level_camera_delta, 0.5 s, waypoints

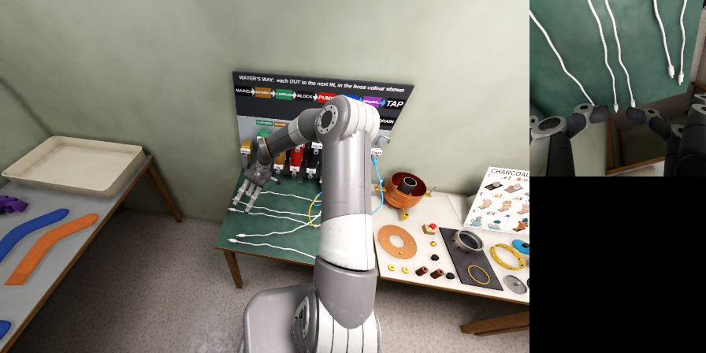R -49 798 621, -24 97 -2, -47 -13 -88, 24, tips 0 -25 158, 30 122 159, 0 23 160, -30 125 157. Base. Head -8 48. Camera 1711, 0 74 67, 100 0 0

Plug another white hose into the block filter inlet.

R386578481501465497499t500500501i500503497m500500500r500500500 B500500500
